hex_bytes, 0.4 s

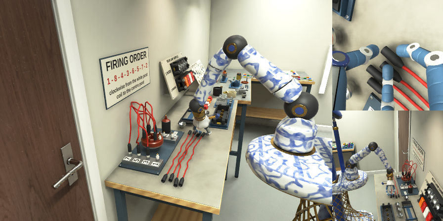R 207 586 1131, 26 83 50, -40 56 -72, 30, tips 0 -23 147, 20 11 146, -20 12 146. Base. Camera 623, -1 37 93, 100 3 0

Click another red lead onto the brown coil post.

86D81B82B800800800CA7800800800800800800800800800800800800
